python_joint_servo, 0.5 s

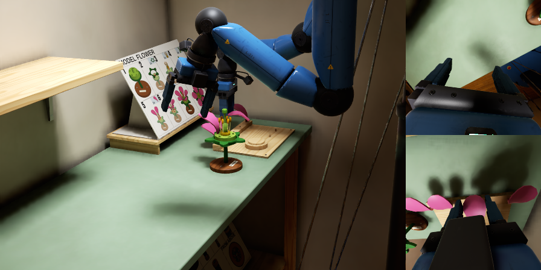R joints 11 23 60 1 -82 -16, 564 -310 79, 2 1 -100, 8 -100 -1, 53. L joints 9 -9 135 0 -106 125, 413 266 278, 34 5 -94, -68 -68 -28, 94. Torso joints 839. Base. Camera -217 1380 665, 44 -83 -34, -89 -45 -4
right.servo_j([0.200, 0.409, 1.044, 0.019, -1.436, -0.279])
right.gripper.move(0.053)
left.servo_j([0.153, -0.153, 2.354, 0.004, -1.852, 2.174])
left.gripper.move(0.094)
torso.move(0.839)
base.move(0.000, 0.000, 0.000)

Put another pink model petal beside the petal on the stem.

right.servo_j([0.060, 0.157, 1.644, 0.145, -1.547, -0.432])
right.gripper.move(0.043)
left.servo_j([0.152, -0.152, 2.353, 0.003, -1.852, 2.174])
